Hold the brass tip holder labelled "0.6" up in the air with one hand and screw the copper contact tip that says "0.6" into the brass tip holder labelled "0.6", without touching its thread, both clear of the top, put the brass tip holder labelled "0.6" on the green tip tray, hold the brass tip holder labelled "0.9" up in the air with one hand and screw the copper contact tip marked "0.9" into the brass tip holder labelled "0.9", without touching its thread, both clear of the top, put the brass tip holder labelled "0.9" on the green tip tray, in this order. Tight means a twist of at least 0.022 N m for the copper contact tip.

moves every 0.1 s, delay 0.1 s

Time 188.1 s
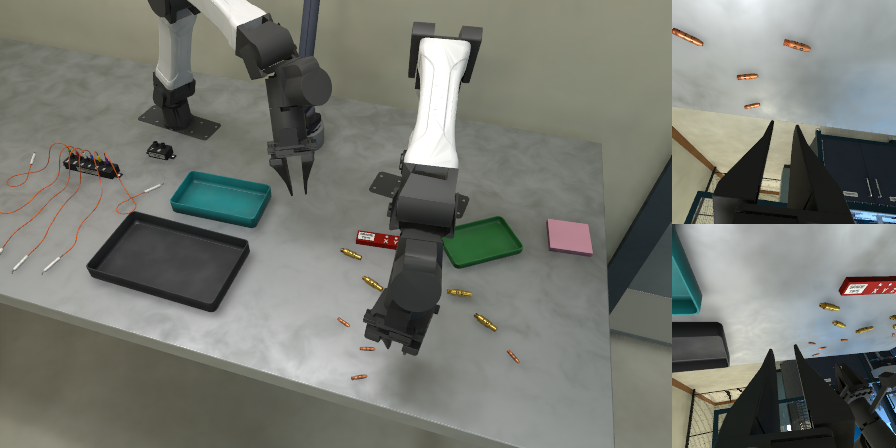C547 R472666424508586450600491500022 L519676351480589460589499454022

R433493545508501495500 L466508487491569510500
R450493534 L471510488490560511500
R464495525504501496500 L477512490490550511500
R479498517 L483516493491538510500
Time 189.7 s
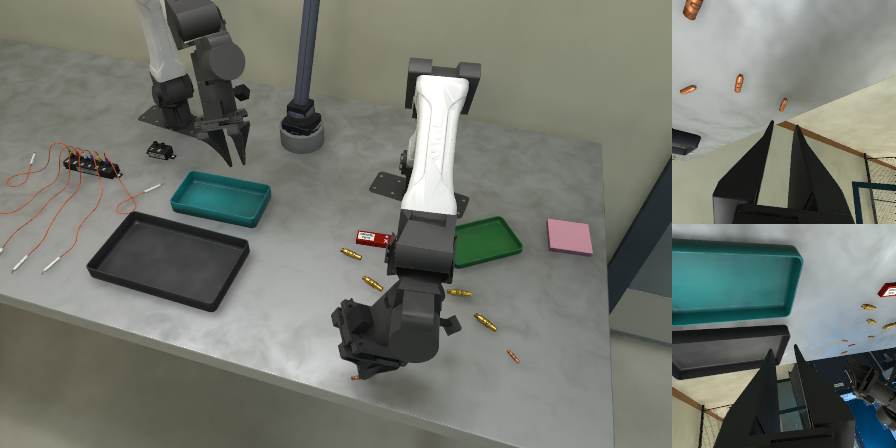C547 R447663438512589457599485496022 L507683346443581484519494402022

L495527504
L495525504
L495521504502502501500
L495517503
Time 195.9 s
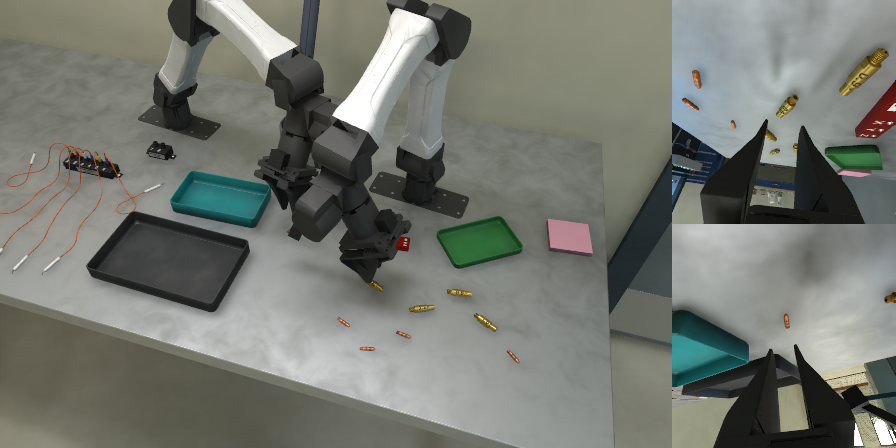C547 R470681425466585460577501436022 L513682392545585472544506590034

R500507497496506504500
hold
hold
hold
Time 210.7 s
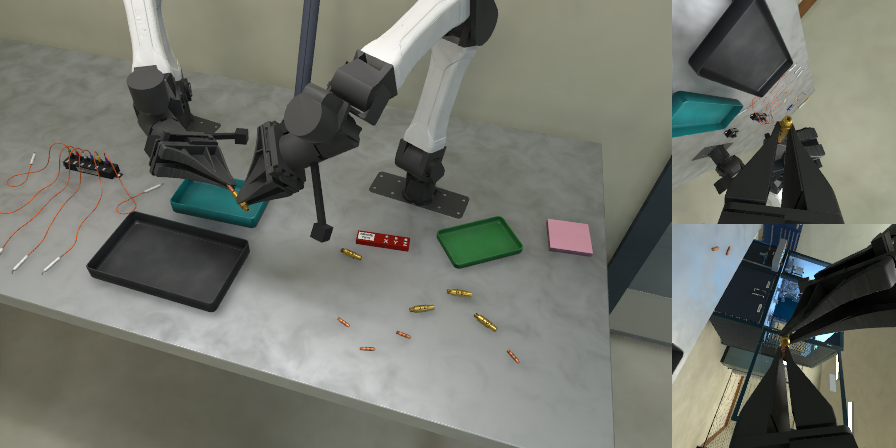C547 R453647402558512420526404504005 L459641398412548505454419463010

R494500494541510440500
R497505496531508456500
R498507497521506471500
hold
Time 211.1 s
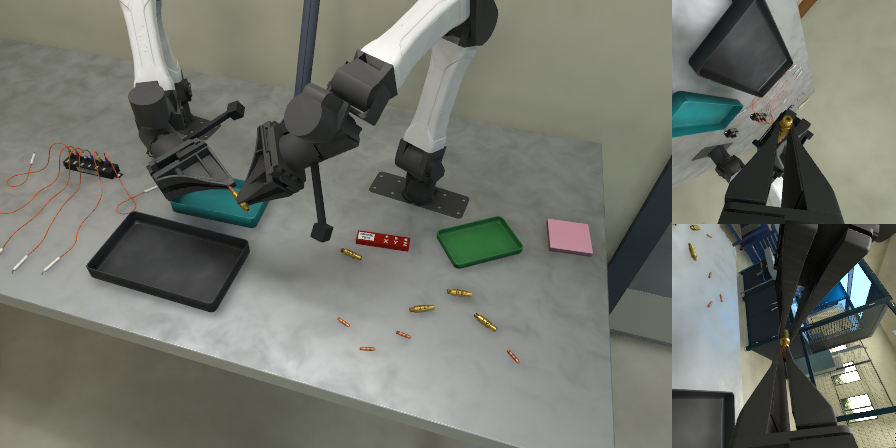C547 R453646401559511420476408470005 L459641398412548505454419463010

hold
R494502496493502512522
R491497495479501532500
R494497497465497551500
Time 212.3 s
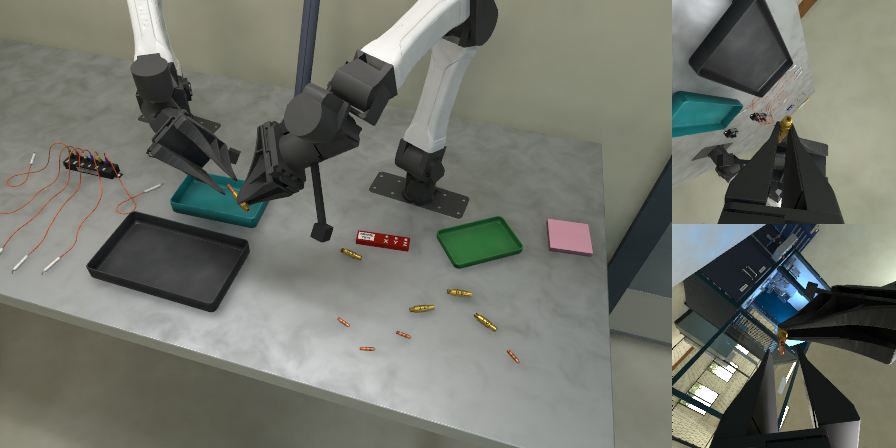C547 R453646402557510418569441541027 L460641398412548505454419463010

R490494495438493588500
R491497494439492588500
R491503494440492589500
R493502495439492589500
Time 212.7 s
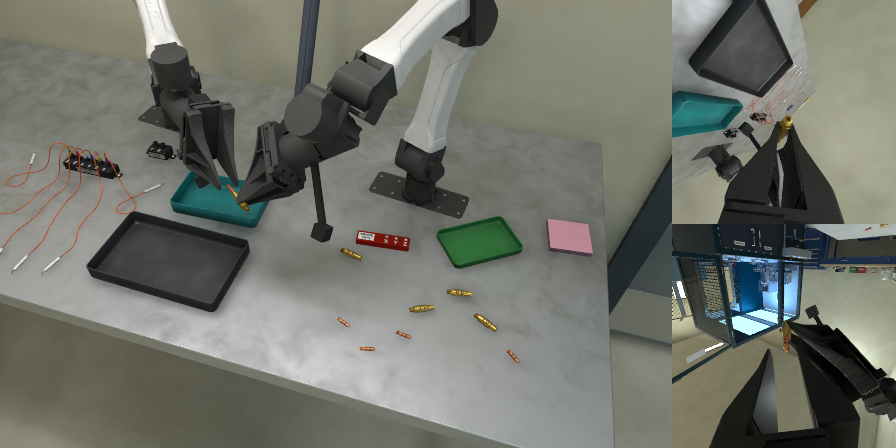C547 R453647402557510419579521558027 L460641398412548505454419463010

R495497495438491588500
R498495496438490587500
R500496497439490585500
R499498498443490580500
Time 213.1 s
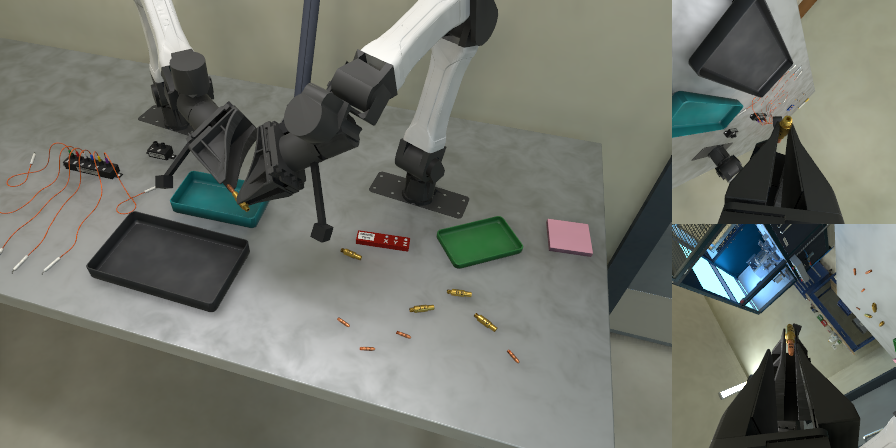C547 R452648401558511419535586536027 L460641398412548505454419463010

R498499498448490572500
R497502499459492558500
R496504499470494543500
R497503500
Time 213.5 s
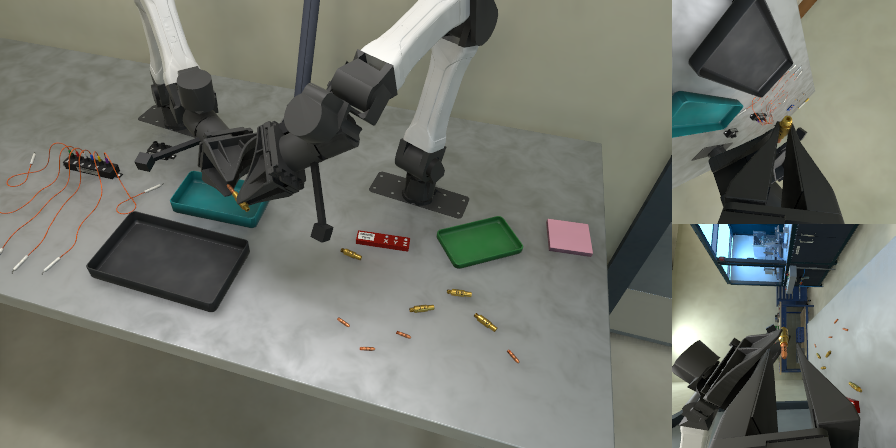C547 R452650400558513419477597499027 L460641398412548505454419463010

R497502500487497517500
hold
hold
R504499502506499488479
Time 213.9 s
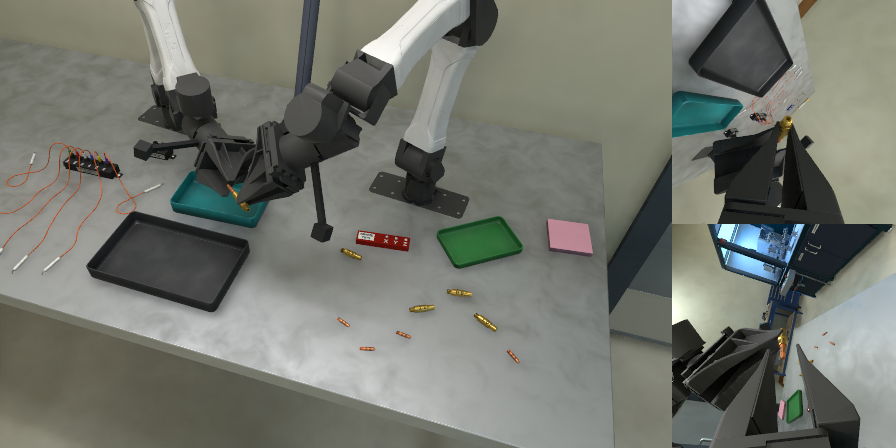C547 R451649400557513419461591487027 L460641398412548505454419463010

R507496503517500472500
R508499504531504454500
R507501504543508438497
R505500505553510427500
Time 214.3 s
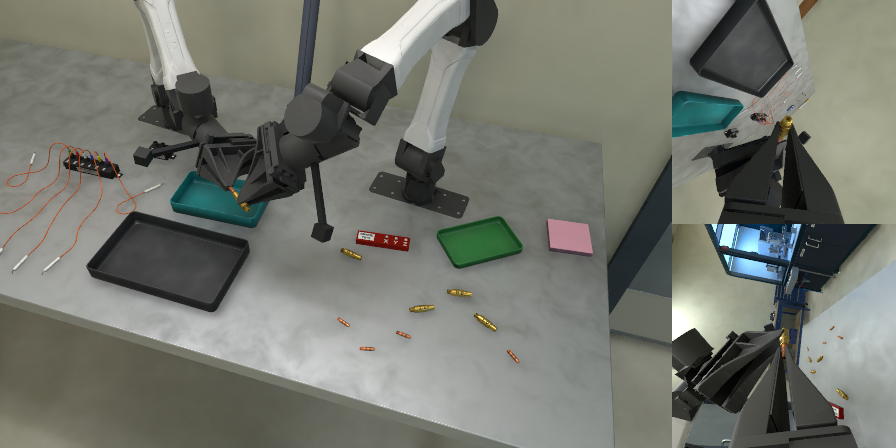C547 R452649401559511420477597496005 L460641398413548505454420462010

R505498506558511420500
R507494507561510415504
R508491508562510413500
R511492508563510411500
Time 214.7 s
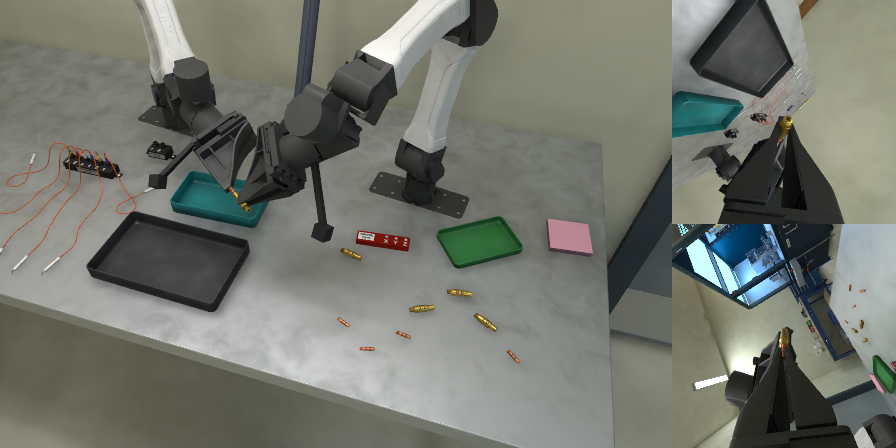C547 R452650401558511419536585537005 L460641398413548505454420462010

R512494507564510411500
R511491505564510411500
R509486503563509411500
R507479501561508411500
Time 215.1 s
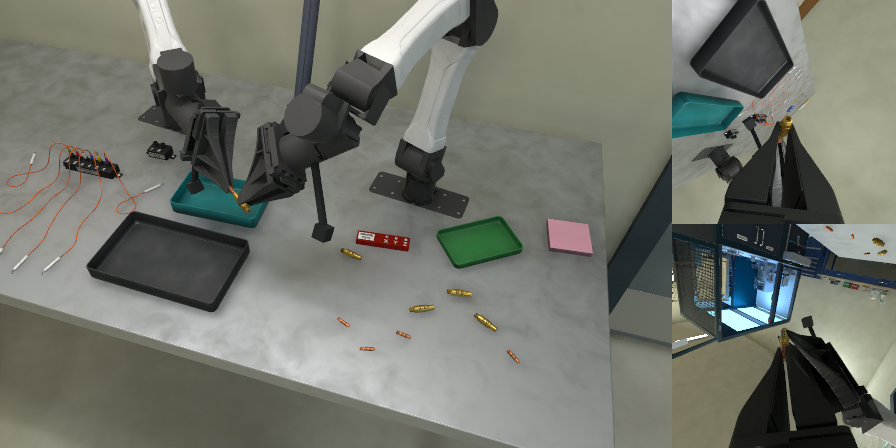C547 R453650402558511419579517558005 L460642398413548504454420462010

R505474498559508410500
R502478497559509410500
R499483496560510411500
R495485494559511411500
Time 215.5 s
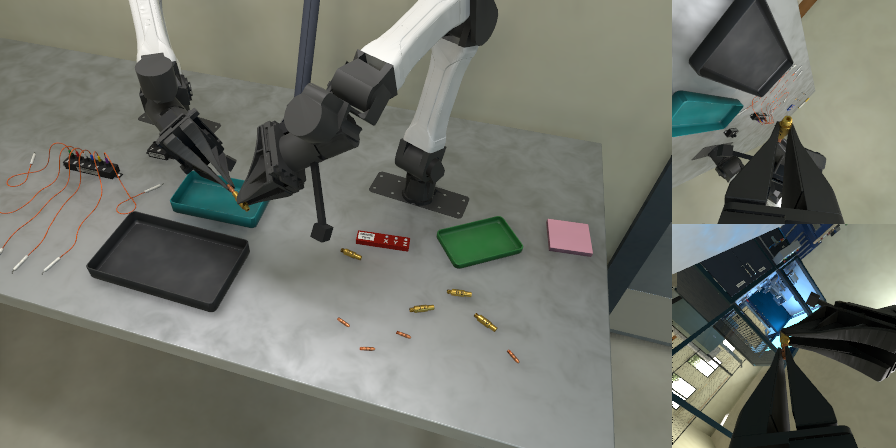C547 R453648402558511419567437539005 L460641398412548505454420463010

R493486492557511413500
R491490492554512418500
R491495492550511426500
R493501494541510441500
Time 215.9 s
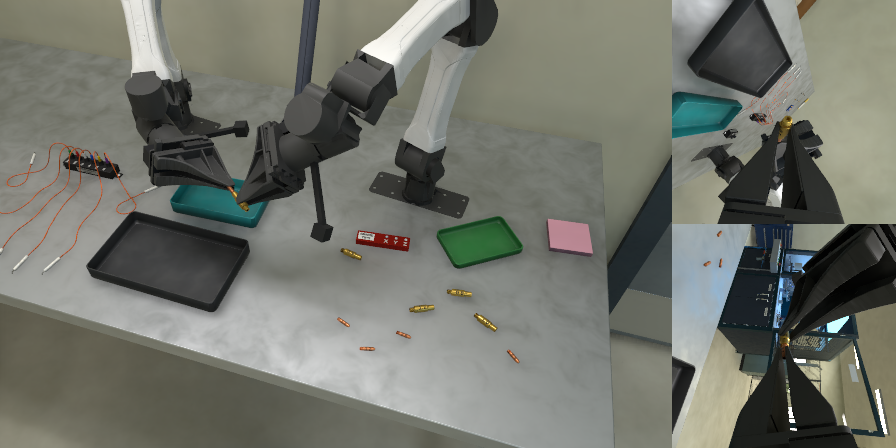C547 R453647401558511419510401493005 L459641398412548504454419463010

R496506495531508457500
R497507497521506471500
hold
R498507498
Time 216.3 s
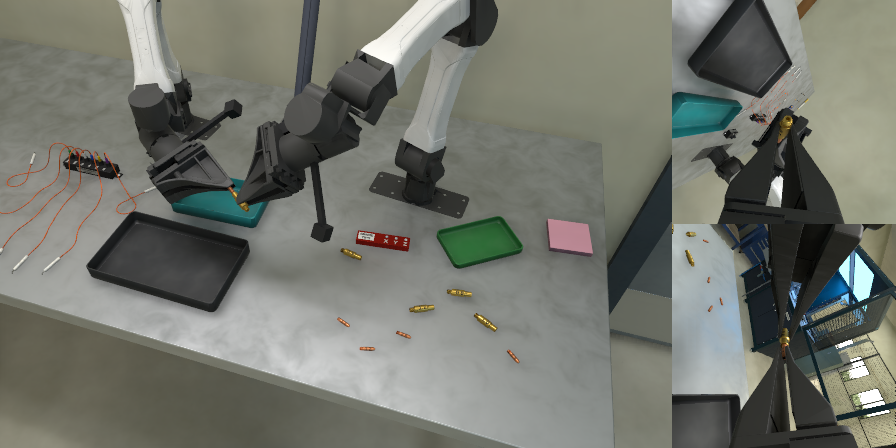C547 R452646400558511420472410467005 L459641398412548504454419463010

hold
R497506497502503499522
R494500495491502513500
R492495493479501528500
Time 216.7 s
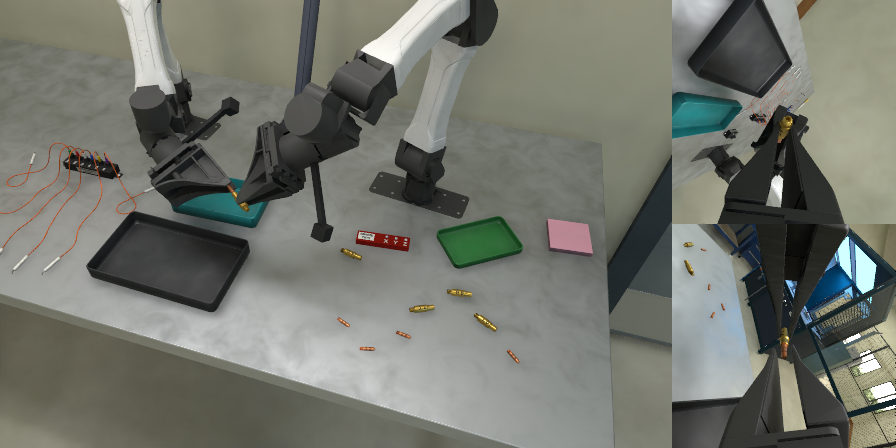C547 R452646400558511419467413464026 L459641398412548504454419463010

R495495496466497546500
R499494498456494561500
R498490498447492573500
R498489498442491581500
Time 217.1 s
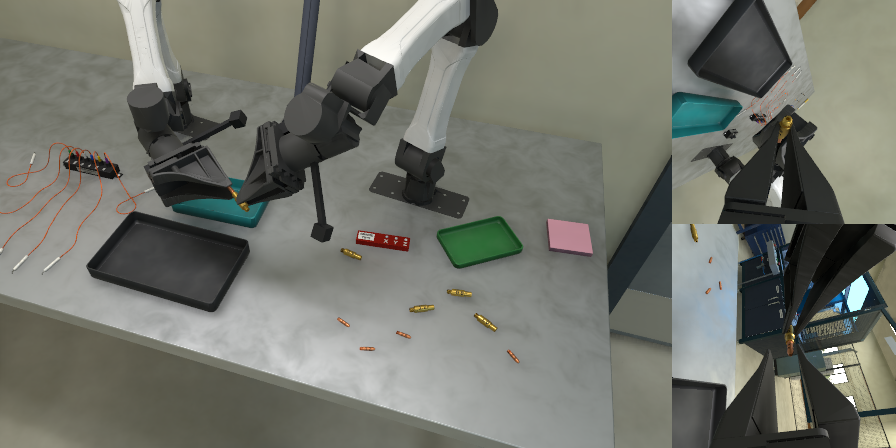C547 R452648400557512419495402483027 L459641398412548504454419463010

R496492498440491586500
R495497498439492588500
R495504500440491590500
R493508501441492591500
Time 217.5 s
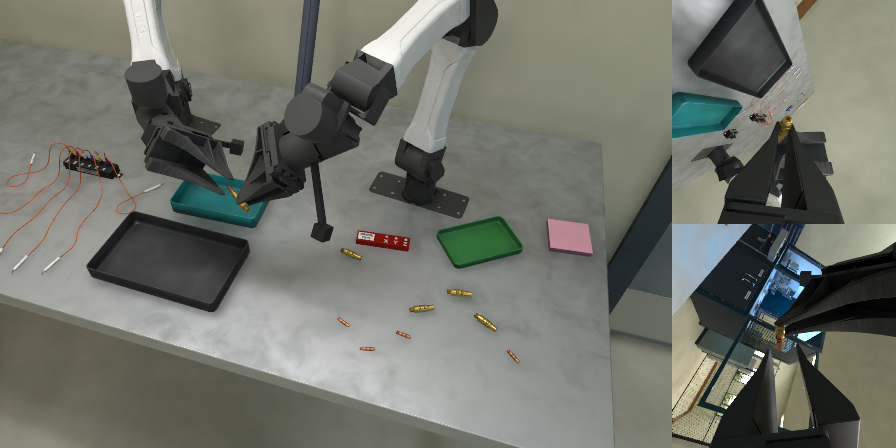C547 R452645401557508418555422531027 L459641398412548504454419463010

R491502498439493590500
R491496496437494590500
R491499495437493590500
R492505495439493590500
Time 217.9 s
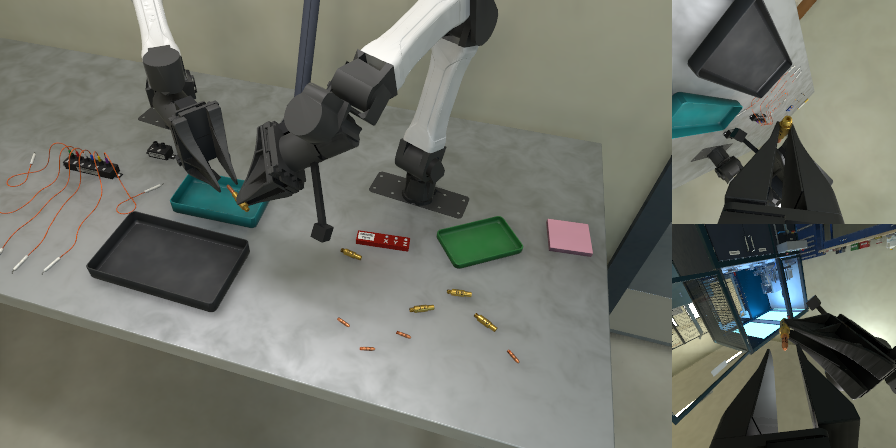C547 R453645401558507419582497558027 L459641398412548504454419463010

R493504495438493590500
R495498495437493589500
R498495495436492588500
R499496497437492586500
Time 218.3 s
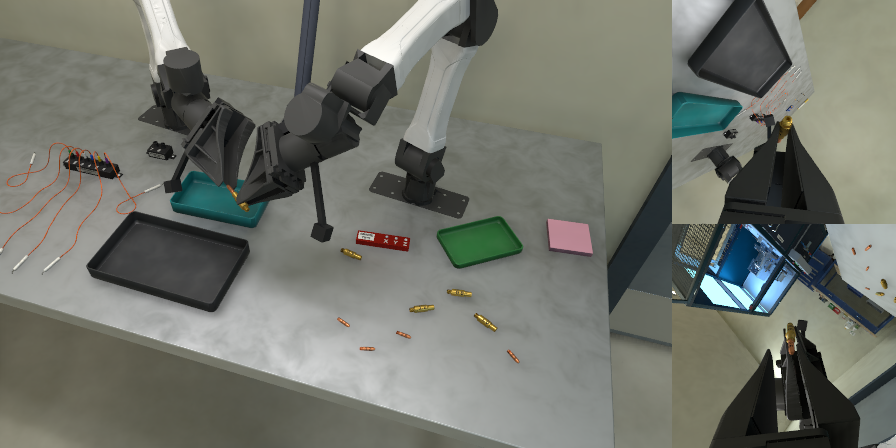C547 R452647401559509419551573545027 L459641398412548504454419463010

R498498498441492581500
R497499498447492573500
R497502498458493559500
R496504499469494544500
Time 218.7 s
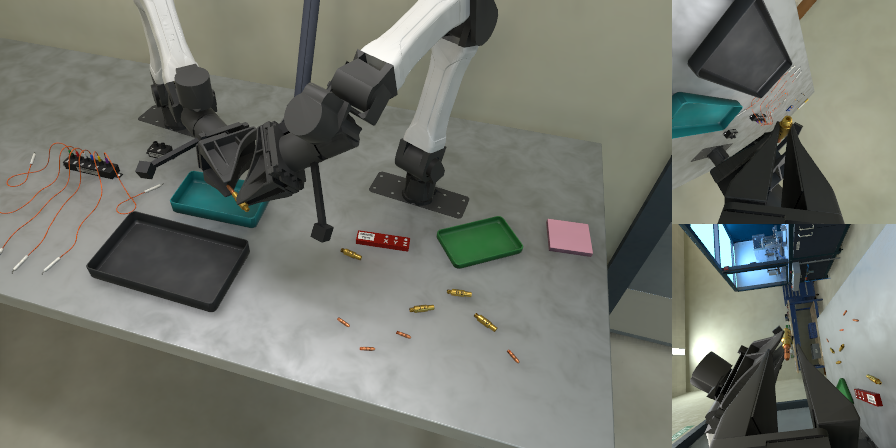C547 R452649400559511420490599506027 L459641398412548504454419463010

R497503500479496529500
hold
hold
R500502501
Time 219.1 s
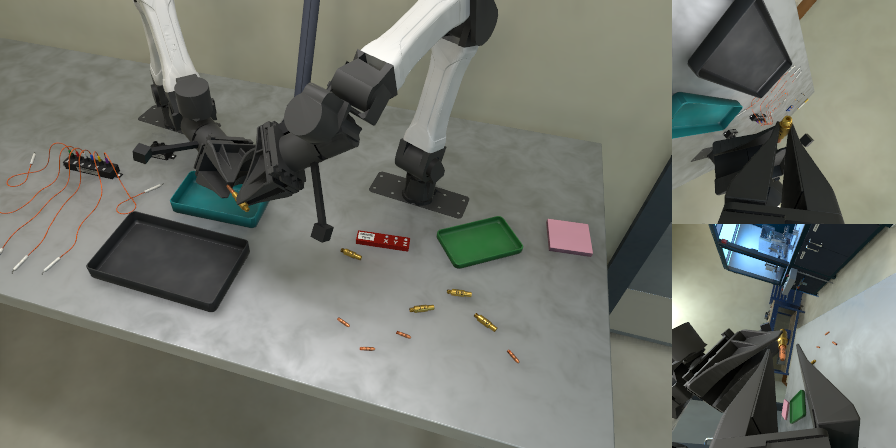C547 R451649399558512419463592487027 L459641398412548504454419463010

R500503501499499501479
R501501501508501489500
R503499501519504473500
R505500503532506455500
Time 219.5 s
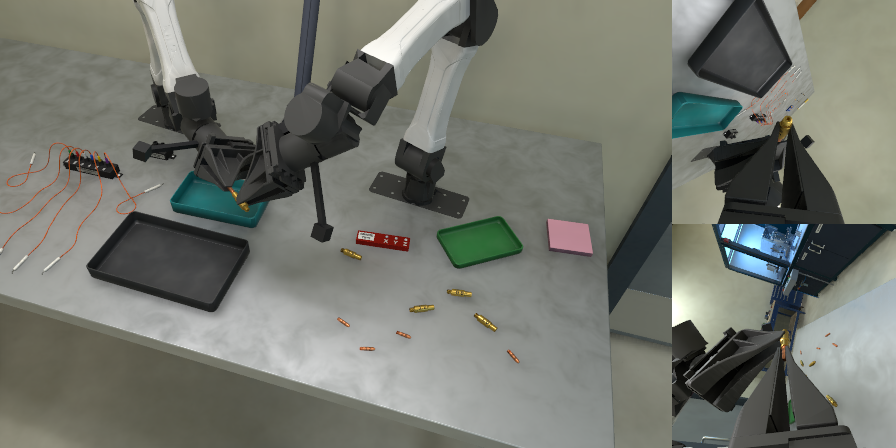C547 R451649399558511419463592486005 L460641398412548504454419463010

R505502504544509440497
R505501505553510429500
R506499506559510421500
R507495508562510416504
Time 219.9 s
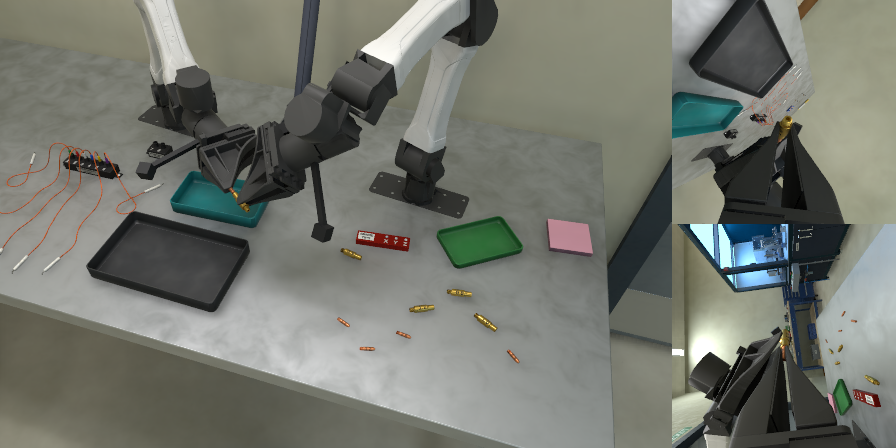C547 R452650400558511420504599516005 L460641398412548504454420463010

R509492509563510413500
R512493508564510412500
R512494507565510412500
R512491505564510412500
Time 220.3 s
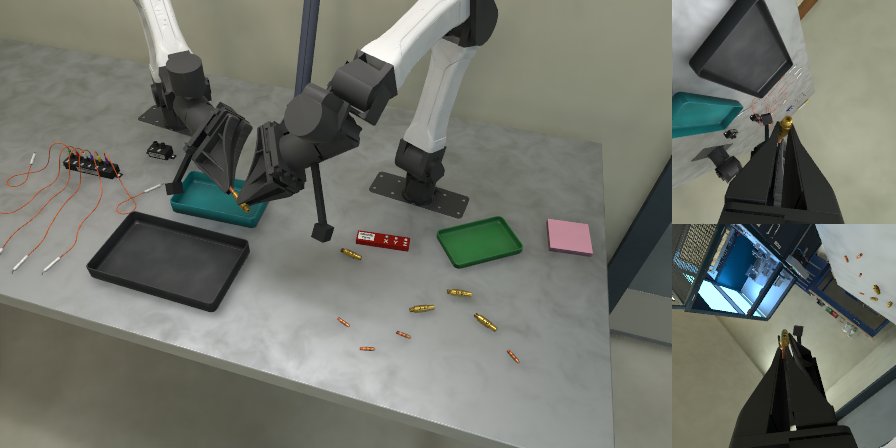C547 R452650401558512419563557553005 L460641398412548504454420463010

R510486504563510411500
R508479501561509411500
R506474498559509411500
R502478496559510411500
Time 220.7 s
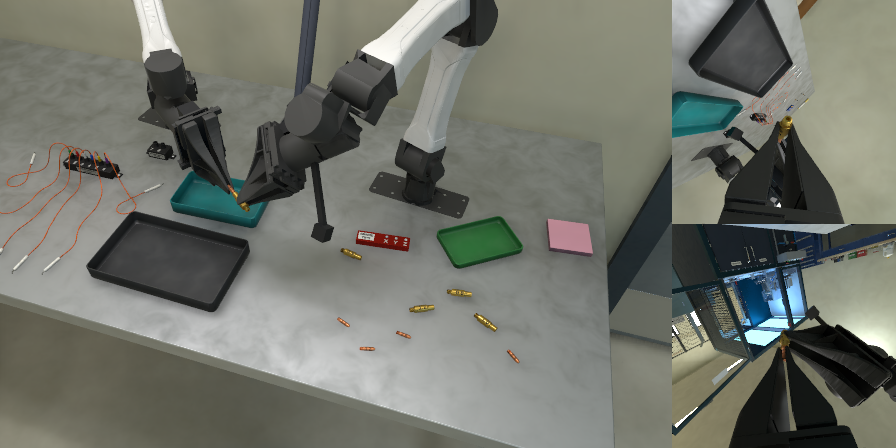C547 R453649402558512420580474554005 L460641398412548505454419463010

R499482496560511411500 L501499499500499500500
R496484494559511412500
R493486492558512414500
R491490492555512419500
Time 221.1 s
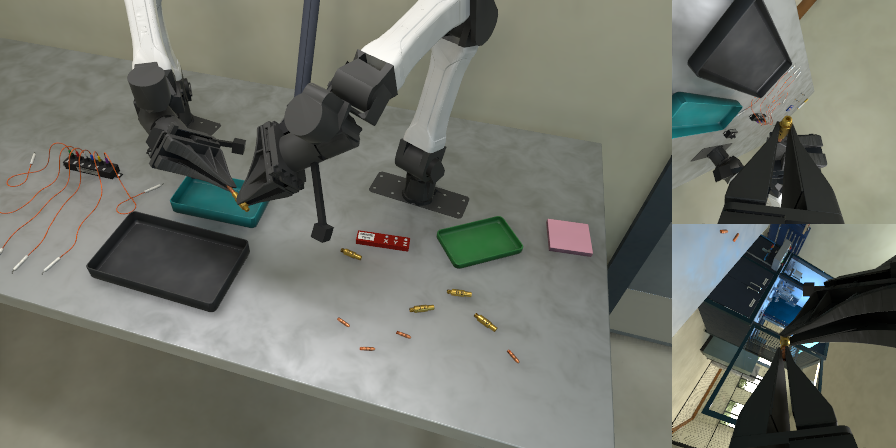C547 R453647401559512420541410516005 L459641398412548504454419463010

R490494492550511426500
R493500493541510441500
R496505495531509457500
R497507496
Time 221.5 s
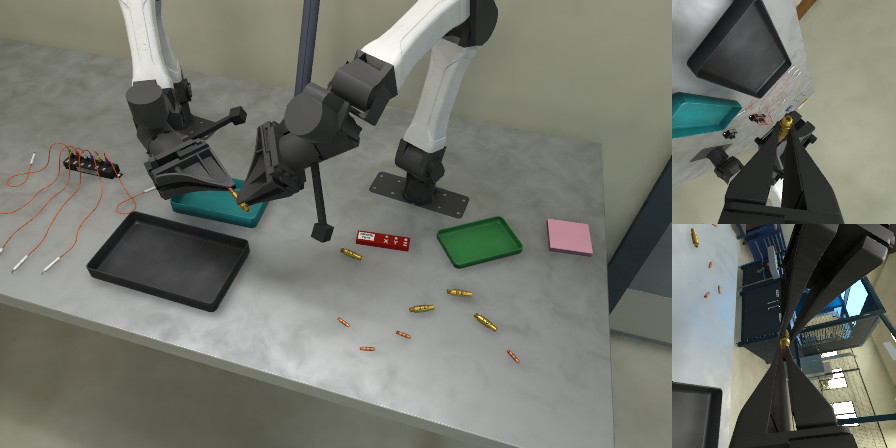C547 R453646400559512420485404475005 L459641397412548504454419463010

R498507497513505483500
hold
hold
R494501495492502512522
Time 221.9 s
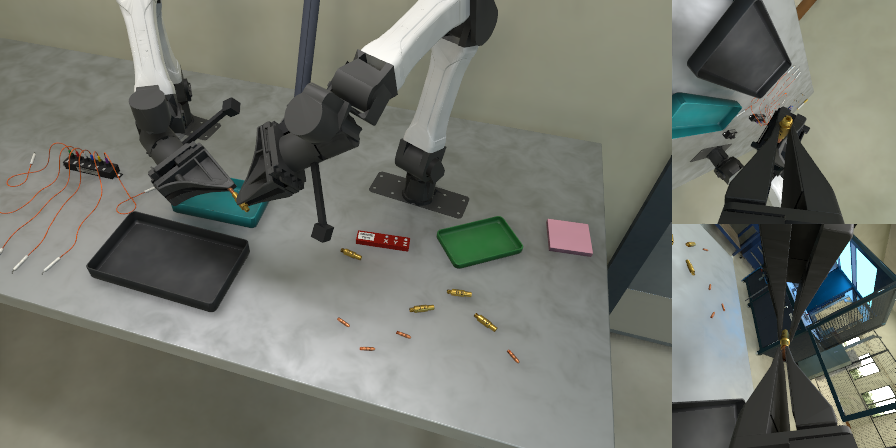C547 R453646400559511420468412464005 L459641397412548504454419463010

R491496494479501529500
R494496496466497547500
R498496498455494563500
R498491498446491574500
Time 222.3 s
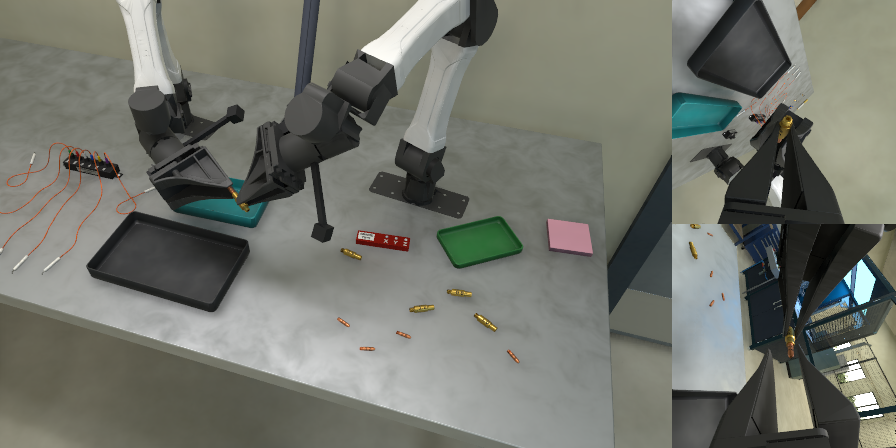C547 R453648400558513420484405473027 L460641397412548504454419463010

R497490498441490581500
R495493498439491585500
R493497498439491588500
R493504500440491589500
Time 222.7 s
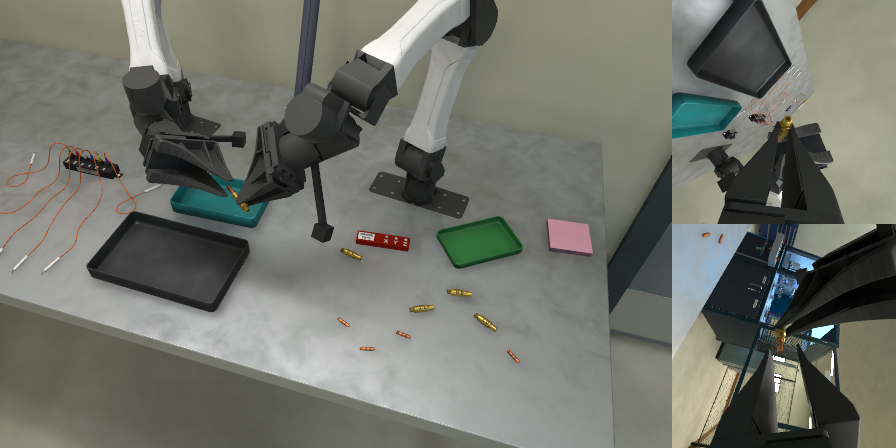C547 R452645400557509419542412519027 L459641397412548504454419463010

R491506500441491590500
R491501498439492589500
R491495496437493589500
R492498495437492589500
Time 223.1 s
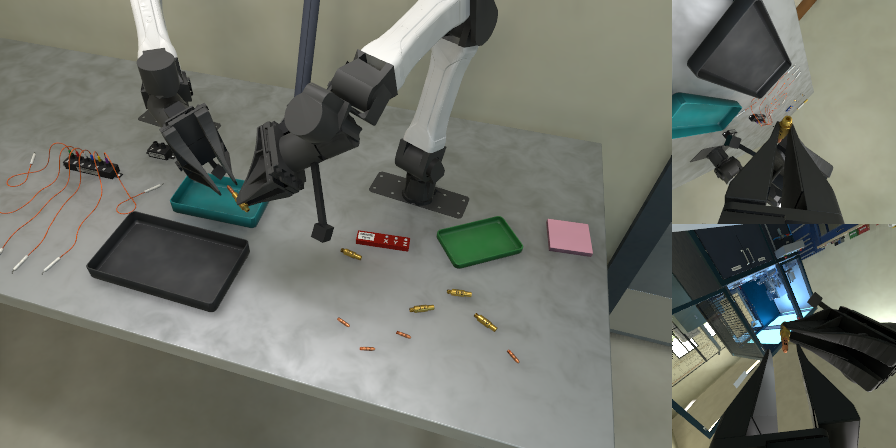C547 R453646401558509419580477555027 L459641397412548504454419463010

R492504495439492589500
R493503495438492589500
R495498495436492589500
R497494496436491587500
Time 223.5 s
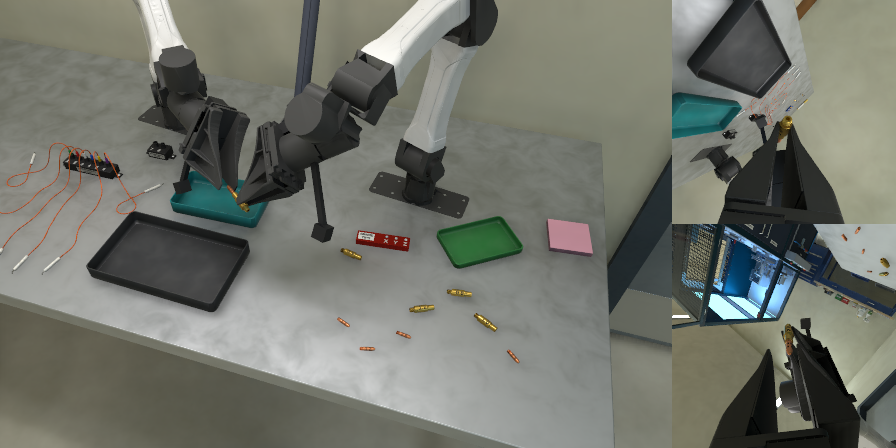C547 R452647401558510420563557553027 L459641397412548504454419463010

R499495497437491585500
R498497498441491580500
R497498498446491573500
R497501499457492559500
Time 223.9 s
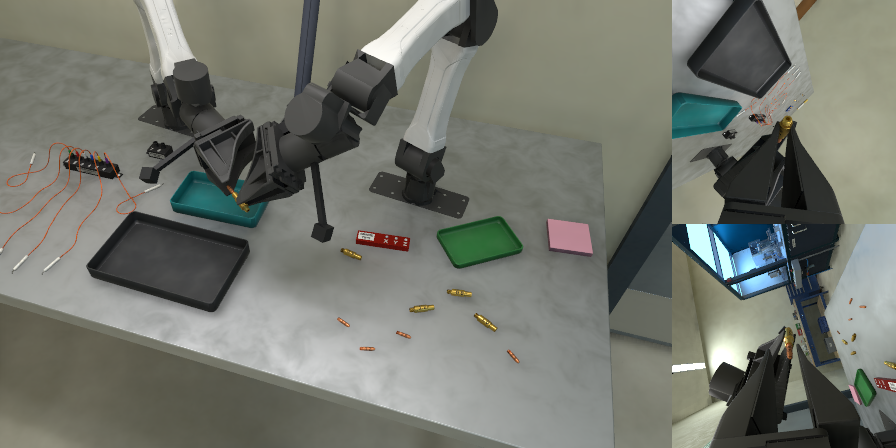C547 R452648400559511420504599516027 L460641397412548504454419463010

R497504499469494544500
R498503500
R497502500
hold
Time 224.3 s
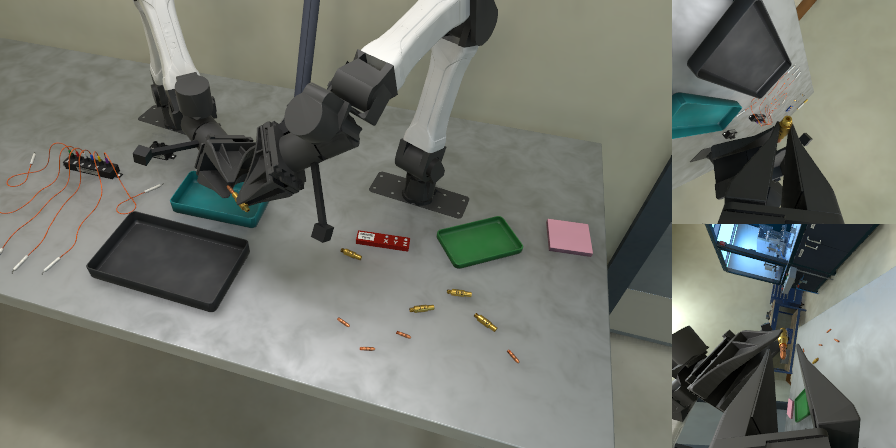C547 R451649399558513420465593489027 L460641397412548504454419463010

hold
R501500501507501488479
R503499500518503473500
R505501502531506455500
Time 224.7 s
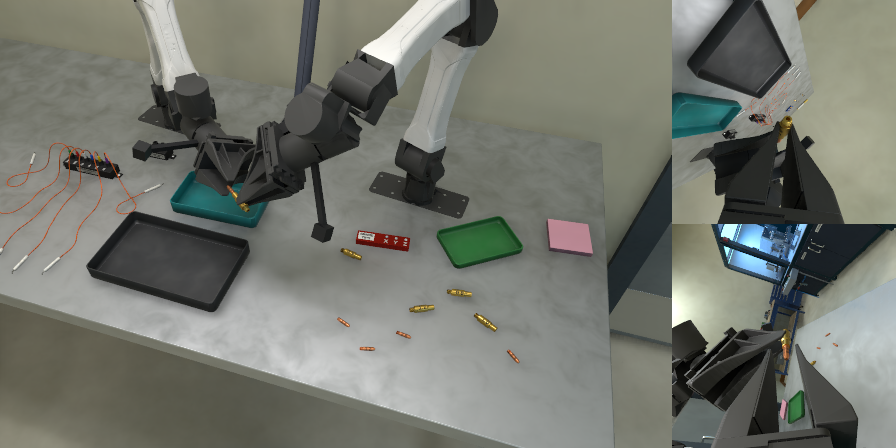C547 R451648399558511419463592486013 L460641397412548504454419463010

R506502504543508439500
R505501504553510428497 L501499500
R506499506559510420500
R507495507562510416500
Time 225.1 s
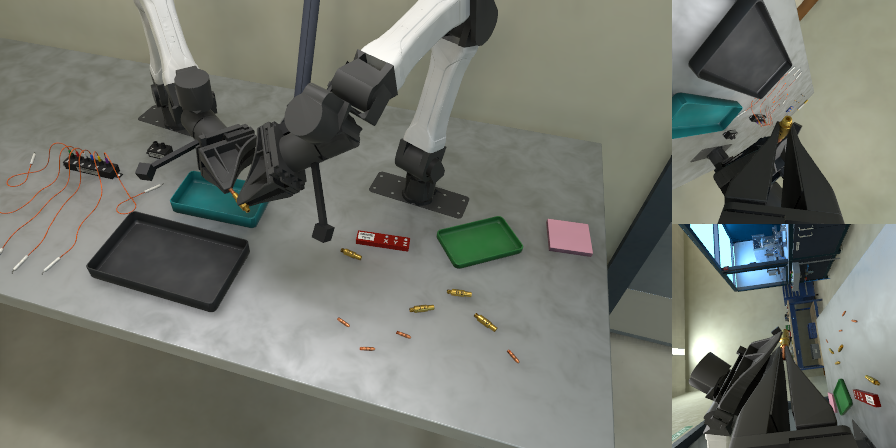C547 R452649400559511420504599516005 L460641397412548504454419463010

R509492508563510413504
R511493508564510412500
R512495507565510412500
R511491505564510412500
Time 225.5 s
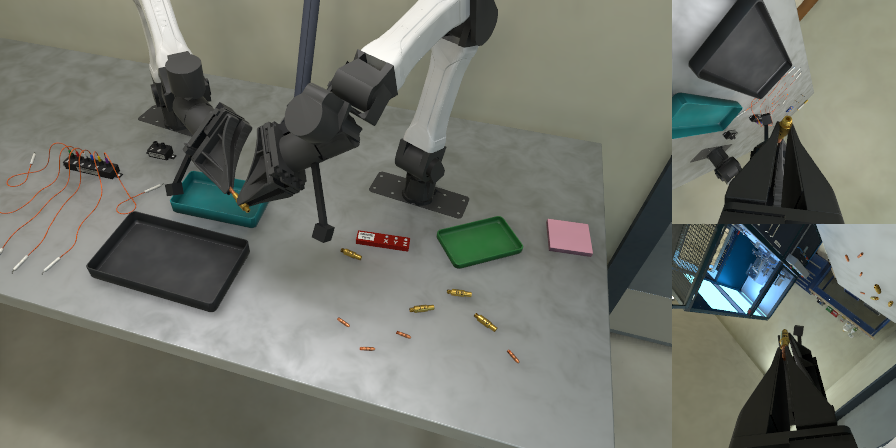C547 R452650401558511419563556553005 L460641397412548504454419462010

R510486504563510411500
R508479501561509411500
R505475498560509411500
R502478497560510411500
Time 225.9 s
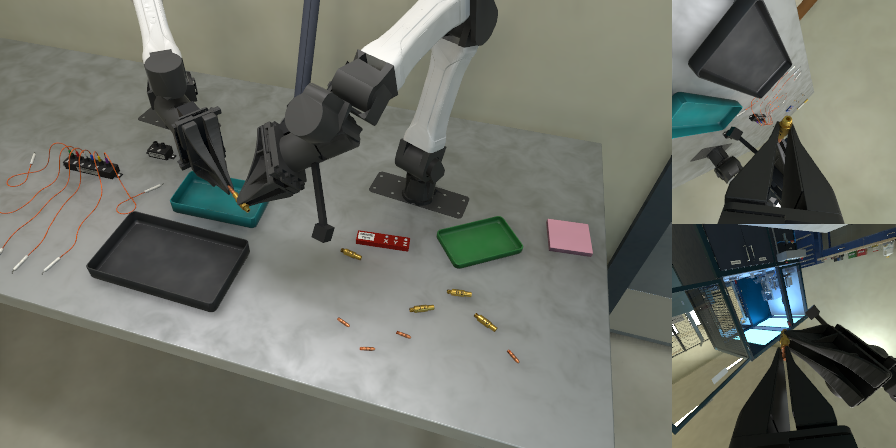C547 R453649402558511419580474554005 L460641398412548504454419462010

R499483496560511411500
R496484494559512412500
R493486492558512414500
R491490491554512419500
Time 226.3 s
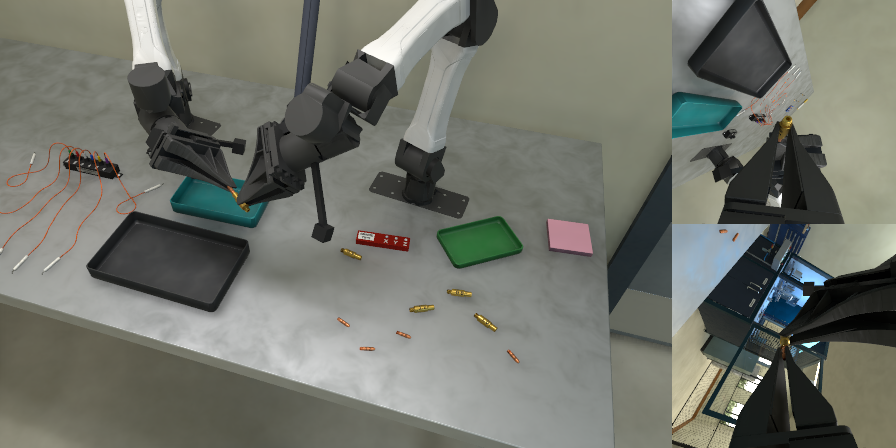C547 R453647401558512420541410516005 L460641397412548504454419463010

R490494491550512426500
R493500493541510441500
R496505494531509457500
R497506496521507471500
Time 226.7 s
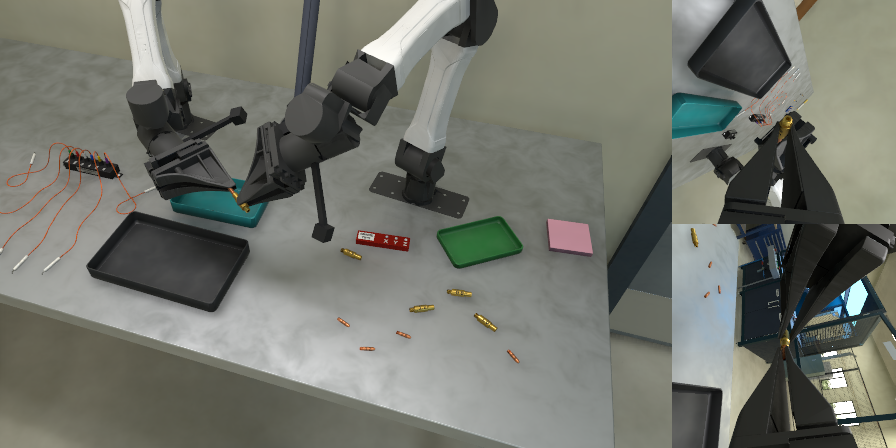C547 R453646400559512420485405475005 L460641397412548504454419463010

hold
R498507497
hold
R496506496501504499522
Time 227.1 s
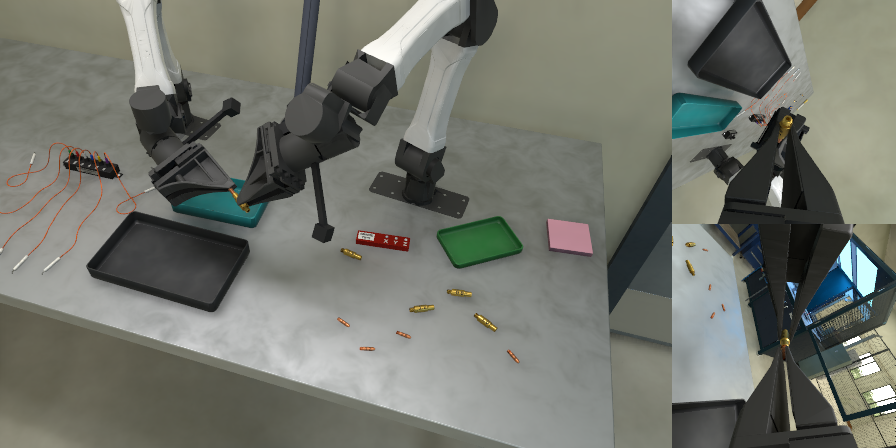C547 R453646400559511420468413464005 L460641397412548504454419463010

R493500494491503513500
R491495493479501529500
R496496496466497546500
R500495499456493561500
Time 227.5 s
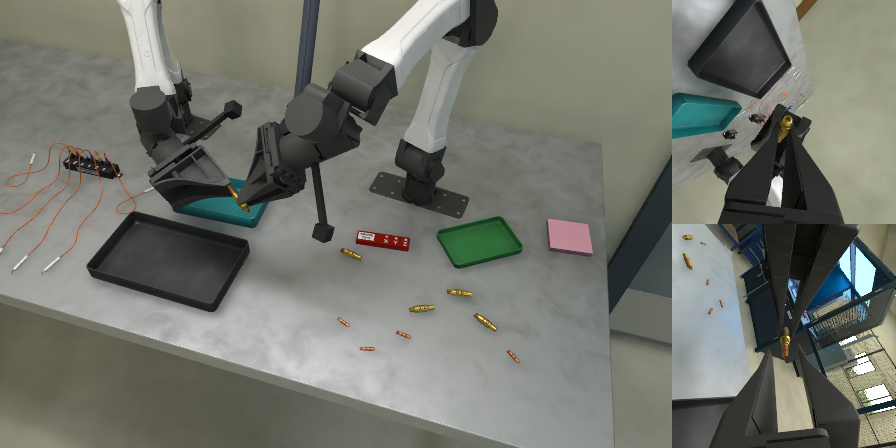C547 R453647399558512419474409468027 L460641397412548504454419463010

R499491499447491573500
R498491499441490581500
R496493498439490585500
R494497498438491588500
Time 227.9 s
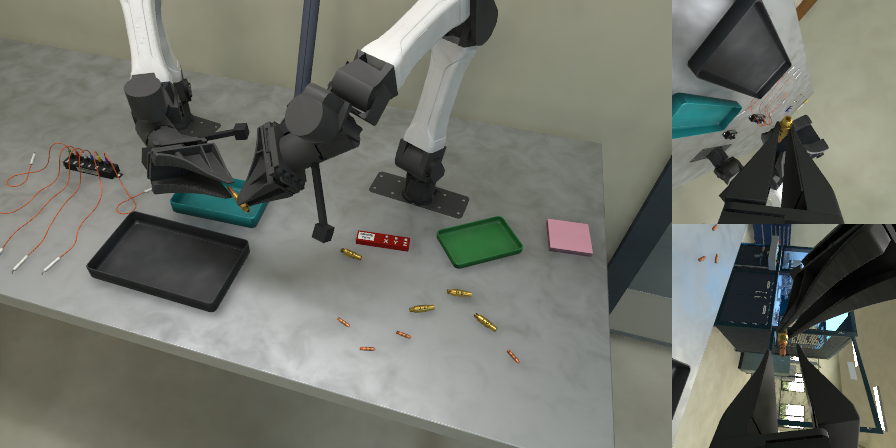C547 R453646400557510419525404506027 L460641397412548504454419463010

R494504500440491590500
R492507500440491590500
R491501498438492590500
R490495496436493589500
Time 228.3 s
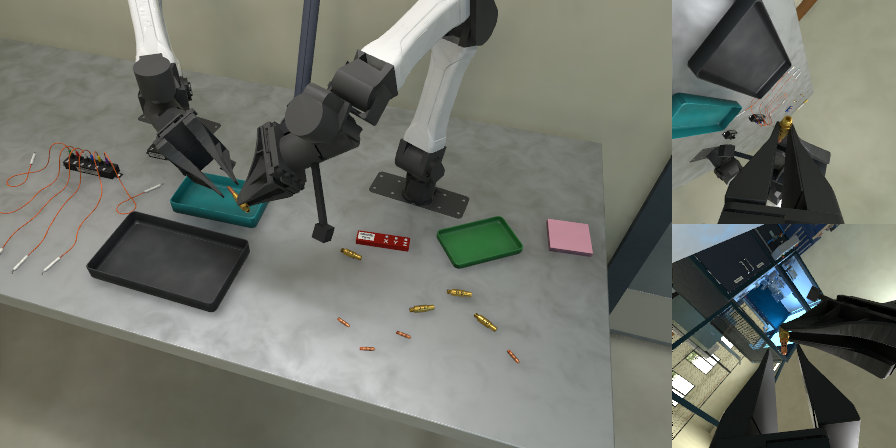C547 R453646401558509419575455549027 L460641397412548504454419463010

R491499495437493589500
R492504495438493590500
R493503495438493590500
R495497495436492589500
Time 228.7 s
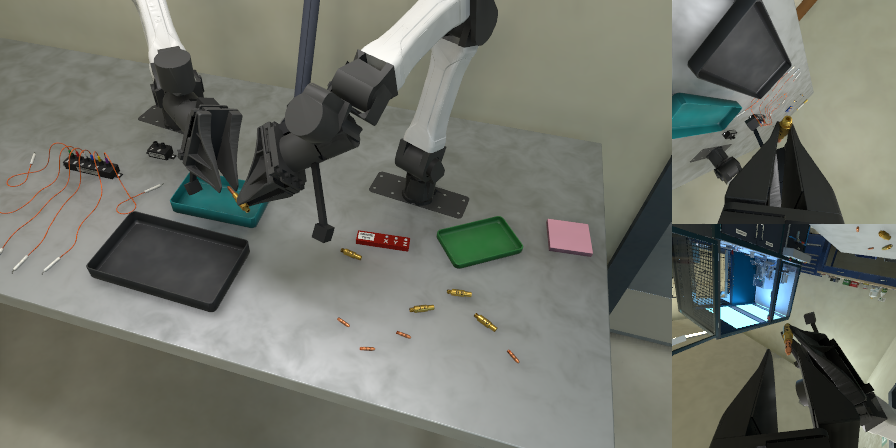C547 R453648400559509420573538557027 L460641397412548504454419463010

R497494495436491587500
R498495497437491586500
R498498498441491581500
R497499499446491573500
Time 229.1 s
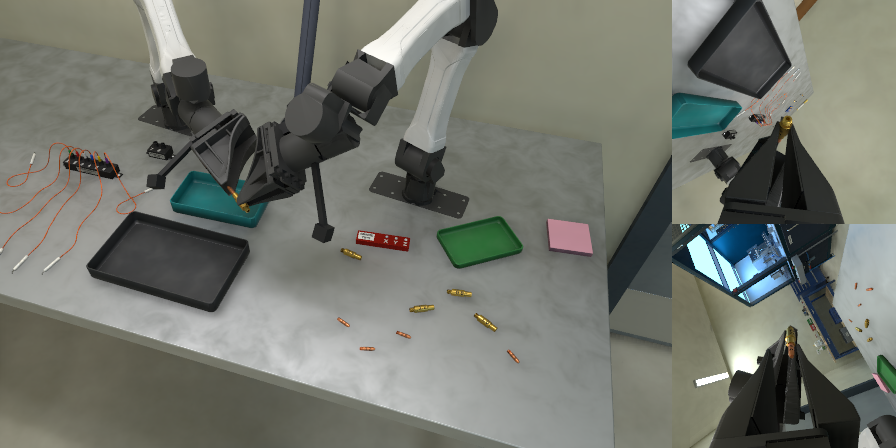C547 R452648399559510420520594527027 L460641397412548504454419463010

R496502499457492559500
R496504499469494543500
R497504500479496529500
hold
